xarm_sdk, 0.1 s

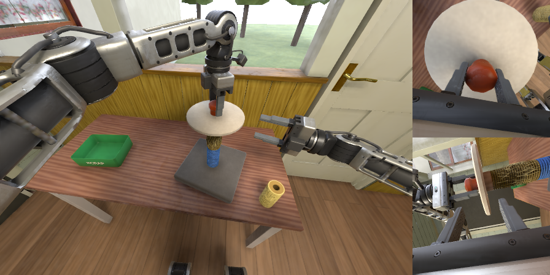R 455 -144 327, 36 93 0, 0 0 -100, 60. L 518 -3 351, 0 0 -100, -92 -39 0, 44. Base. Head 3 44. Camera 122 5 601, 71 4 -70, 6 -100 0
right.set_servo_cartesian([455.4, -144.3, 326.7, -90.2, 0.1, -21.2])
right.set_gripper_position(461)
left.set_servo_cartesian([517.6, -2.8, 351.0, 179.9, 0.0, -67.2])
left.set_gripper_position(343)
base.move(0.0, 0.0, 0.0)
head.move(3.5, 44.4)

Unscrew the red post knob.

right.set_servo_cartesian([455.2, -143.9, 326.9, -90.2, 0.1, -21.2])
left.set_servo_cartesian([517.6, -1.8, 351.0, 179.9, 0.0, -39.7])
left.set_gripper_position(267)
head.move(3.6, 44.3)
